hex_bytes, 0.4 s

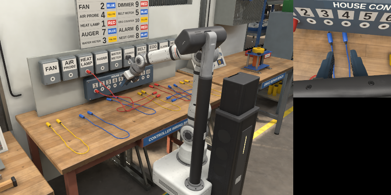R -129 539 1434, -51 77 39, 62 0 79, 30. Base. Camera 661, 0 40 92, 100 -1 0

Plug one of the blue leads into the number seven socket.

7CC85DAD1800800800B94800800800
